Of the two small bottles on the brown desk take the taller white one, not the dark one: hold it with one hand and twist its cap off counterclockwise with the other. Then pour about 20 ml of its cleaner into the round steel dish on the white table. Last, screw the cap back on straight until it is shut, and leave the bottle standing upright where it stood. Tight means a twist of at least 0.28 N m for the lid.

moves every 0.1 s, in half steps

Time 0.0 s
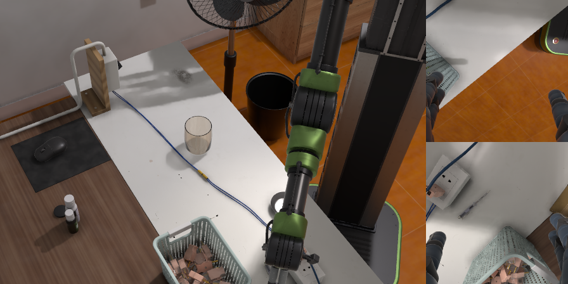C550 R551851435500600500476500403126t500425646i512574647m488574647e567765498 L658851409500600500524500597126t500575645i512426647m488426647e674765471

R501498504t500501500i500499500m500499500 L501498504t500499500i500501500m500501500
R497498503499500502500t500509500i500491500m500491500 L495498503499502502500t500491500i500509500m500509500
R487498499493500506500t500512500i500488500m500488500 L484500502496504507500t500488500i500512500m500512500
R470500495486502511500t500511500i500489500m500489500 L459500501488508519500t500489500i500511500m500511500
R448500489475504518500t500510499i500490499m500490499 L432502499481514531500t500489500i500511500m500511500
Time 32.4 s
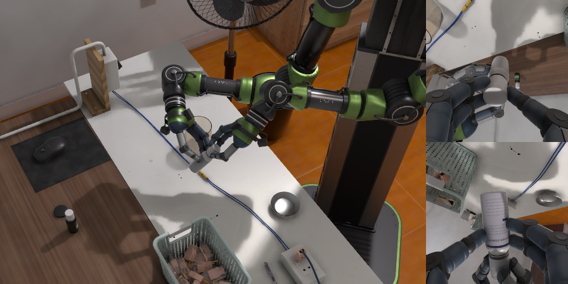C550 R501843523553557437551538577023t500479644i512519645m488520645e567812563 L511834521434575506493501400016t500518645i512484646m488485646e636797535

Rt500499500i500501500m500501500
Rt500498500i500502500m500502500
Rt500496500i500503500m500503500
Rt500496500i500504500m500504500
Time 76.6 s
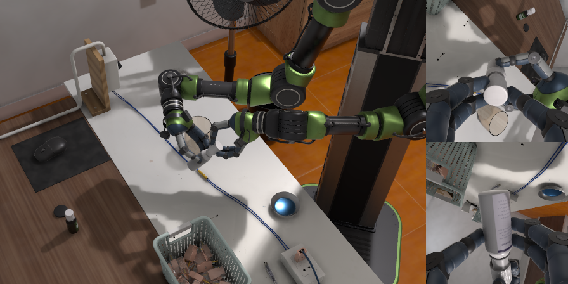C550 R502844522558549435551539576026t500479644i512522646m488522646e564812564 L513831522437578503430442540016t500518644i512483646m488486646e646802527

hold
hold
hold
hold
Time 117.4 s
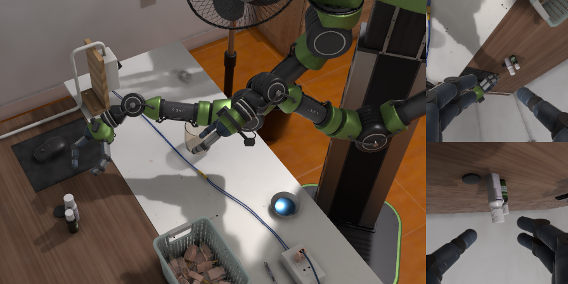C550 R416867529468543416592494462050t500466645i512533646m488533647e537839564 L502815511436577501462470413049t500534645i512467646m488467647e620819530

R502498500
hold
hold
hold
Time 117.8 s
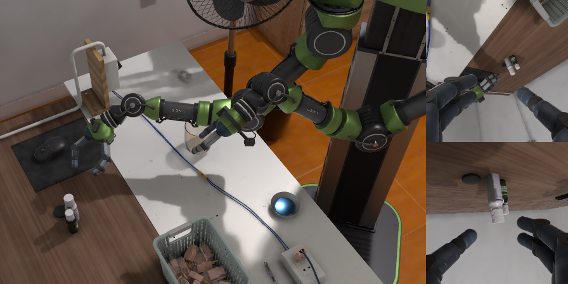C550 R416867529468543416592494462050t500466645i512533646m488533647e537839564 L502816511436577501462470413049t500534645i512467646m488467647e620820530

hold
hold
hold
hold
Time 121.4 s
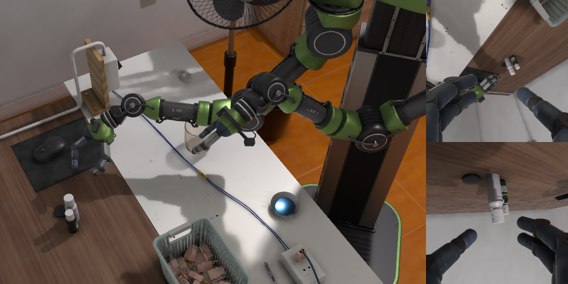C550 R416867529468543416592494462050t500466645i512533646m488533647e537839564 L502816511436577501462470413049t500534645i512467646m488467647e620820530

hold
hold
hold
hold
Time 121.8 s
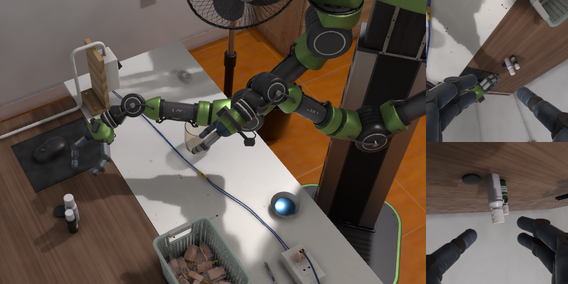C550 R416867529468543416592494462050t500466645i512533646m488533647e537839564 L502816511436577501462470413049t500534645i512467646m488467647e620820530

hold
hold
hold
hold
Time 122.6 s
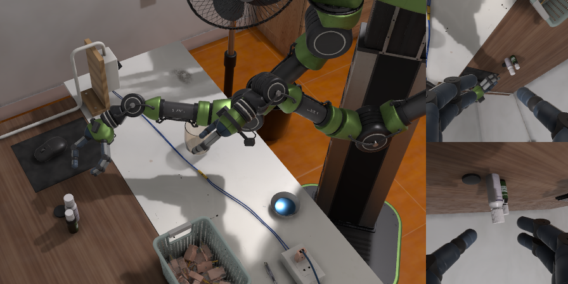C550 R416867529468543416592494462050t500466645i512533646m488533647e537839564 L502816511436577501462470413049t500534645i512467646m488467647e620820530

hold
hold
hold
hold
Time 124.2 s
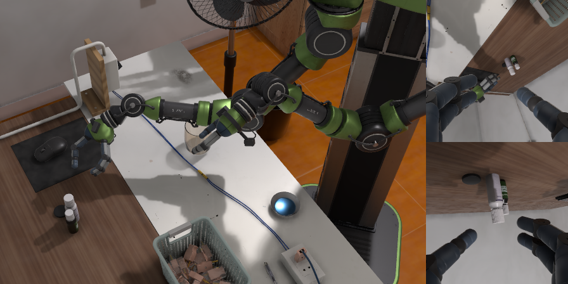C550 R416867529468543416592494462050t500466645i512533646m488533647e537839564 L502816511436577501462470413049t500534645i512467646m488467647e620820530

hold
hold
hold
hold
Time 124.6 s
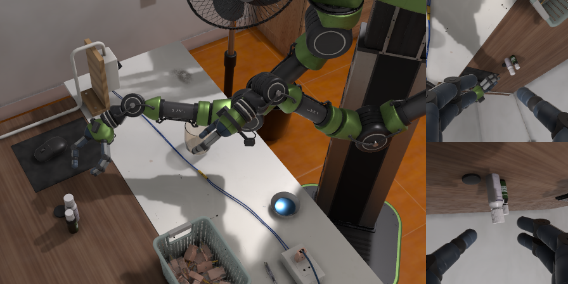C550 R416867529468543416592494462050t500466645i512533646m488533647e537839564 L502816511436577501462470413049t500534645i512467646m488467647e620820530

done
